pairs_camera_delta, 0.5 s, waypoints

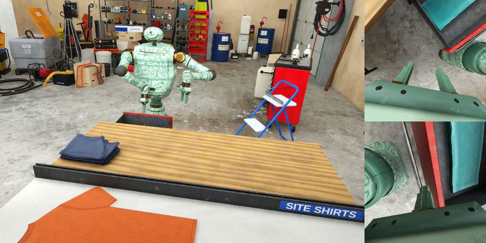R -351 -94 2437, -7 99 13, -14 12 -98, 0. L 14 -172 2222, -13 94 31, -47 -33 82, 57. Base. Camera 1697, 3 -91 -40

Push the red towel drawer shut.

R: position x=+1 y=+18 z=+8 rotation rx=-1.2 ry=-0.2 rz=+0.2 grip=+1 | L: position x=+6 y=-1 z=-1 rotation rx=+0.4 ry=-9.0 rz=-0.4 grip=+3
